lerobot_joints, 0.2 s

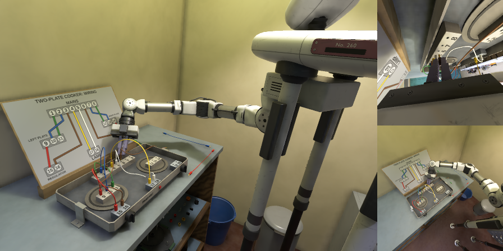R joints -4 80 -85 71 122 -80 -78, 589 477 86, -60 36 -71, -51 -86 -1, 7. Torso joints 673. Base. Camera -227 710 539, 77 -53 -35, -54 -84 9
{"j1.pos": -3.8, "j2.pos": 80.0, "j3.pos": -85.2, "j4.pos": 71.0, "j5.pos": 122.5, "j6.pos": -80.0, "j7.pos": -78.4, "grip.pos": 7, "t1.pos": 672.9, "forward.pos": 0.0, "left.pos": 0.0, "turn_left.pos": 0.0}

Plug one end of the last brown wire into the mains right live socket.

{"j1.pos": -3.7, "j2.pos": 80.1, "j3.pos": -85.2, "j4.pos": 71.1, "j5.pos": 122.5, "j6.pos": -80.1, "j7.pos": -78.4, "grip.pos": 0, "t1.pos": 672.9, "forward.pos": 0.0, "left.pos": 0.1, "turn_left.pos": 0.0}
